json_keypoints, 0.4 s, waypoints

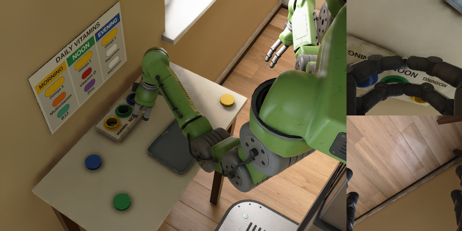R 270 -550 -8, 0 0 -100, 57 82 0, 126, tips 18 -74 147, 18 74 147, -18 74 147, -18 -74 147. L 563 25 52, 21 11 -97, -42 91 1, 3, tips 18 10 131, 18 -9 131, -18 -6 129, -18 6 129. Base. Camera 17 667 1144, 33 -50 -80, -84 -54 0
{"right": {"points": [269.9, -550.4, 112.2, 227.7, -609.9, -7.8, 311.4, -490.2, -7.8], "thumb": [18.4, -73.9, 146.7], "index": [18.4, 73.7, 146.7], "middle": [-18.4, 73.7, 146.7], "ring": [-18.4, -73.7, 146.7]}, "left": {"points": [538.1, 11.8, 169.0, 558.1, 35.2, 52.4, 567.7, 14.4, 52.1], "thumb": [18.4, 9.8, 130.7], "index": [18.4, -9.1, 130.7], "middle": [-18.4, -5.6, 129.4], "ring": [-18.4, 6.2, 129.3]}, "base": [0.0, 0.0, 0.000]}

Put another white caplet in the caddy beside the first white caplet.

{"right": {"points": [269.8, -549.8, 111.8, 227.6, -609.2, -8.3, 311.4, -489.6, -8.1], "ring": [-18.4, -73.6, 146.7]}, "left": {"points": [613.6, -29.1, 162.3, 635.0, -6.6, 45.9, 643.5, -25.0, 45.7], "thumb": [18.4, 4.1, 127.4], "index": [18.4, -1.0, 126.4], "middle": [-18.4, 1.1, 125.4], "ring": [-18.4, 0.3, 125.6]}, "base": [-0.1, 0.2, -0.001]}
